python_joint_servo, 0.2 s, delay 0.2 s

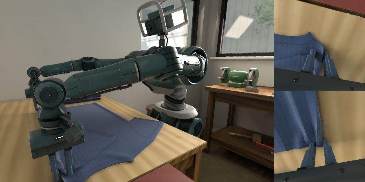R joints 90 25 -116 24 -66 83 -93, 626 -373 823, -5 0 -100, 100 1 -5, 20. L joints 94 24 -116 44 -69 79 -73, 617 277 822, -4 0 -100, 100 2 -4, 20. Torso joints 307. Base. Camera 668 672 1101, -56 -81 -19, -82 57 1
right.servo_j([1.578, 0.433, -2.016, 0.426, -1.159, 1.444, -1.628])
right.gripper.move(0.020)
left.servo_j([1.646, 0.426, -2.029, 0.773, -1.201, 1.373, -1.269])
left.gripper.move(0.020)
torso.move(0.307)
base.move(0.000, 0.000, 0.000)

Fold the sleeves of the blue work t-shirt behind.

right.servo_j([1.599, 0.463, -2.014, 0.491, -1.171, 1.387, -1.598])
right.gripper.move(0.030)
left.servo_j([1.661, 0.441, -2.026, 0.807, -1.223, 1.324, -1.249])
left.gripper.move(0.030)
